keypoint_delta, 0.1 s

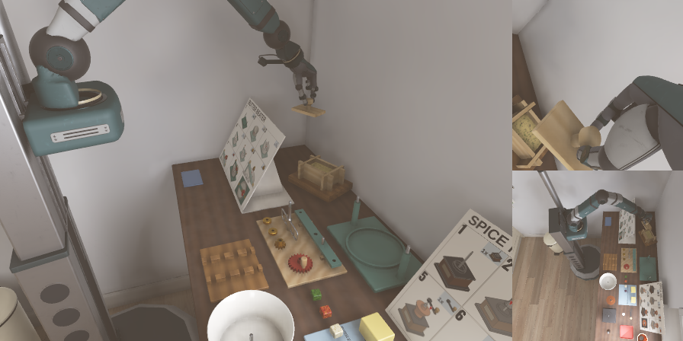R 164 327 1023, 18 96 -19, 71 0 70, 12, tips 15 28 124, 15 64 125, 6 45 63. Base. Camera 1456, -1 50 87, 100 2 0

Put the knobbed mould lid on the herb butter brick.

R497498499510500508493500491t501509498i501490497m500500500 B519500478
